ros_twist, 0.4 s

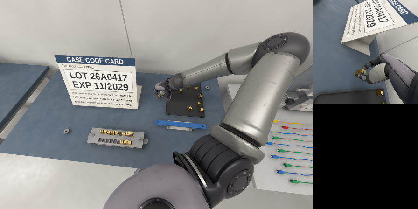R 456 -205 88, -2 1 -100, 89 45 -1, 2, tips 13 29 104, 13 51 105, 6 37 56, -8 35 49. Base. Head -25 59. Camera 112 -30 640, 46 -21 -86, -42 -91 0

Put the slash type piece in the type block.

twist: {linear: {x: -0.085, y: 0.208, z: 0.016}, angular: {x: -0.01, y: 0.00, z: -0.64}}
gripper: {position: 0.000}
thumb: {thumb_x: 0.000, thumb_y: 0.000, thumb_z: 0.000}
index: {index_x: 0.000, index_y: 0.000, index_z: 0.000}
middle: {middle_x: 0.000, middle_y: 0.000, middle_z: 0.000}
ring: {ring_x: 0.000, ring_y: 0.000, ring_z: 0.000}
cmd_vel: {linear: {x: 0.000, y: 0.000}, angular: {z: 0.000}}
head: {pan: 0.00, tilt: 0.00}
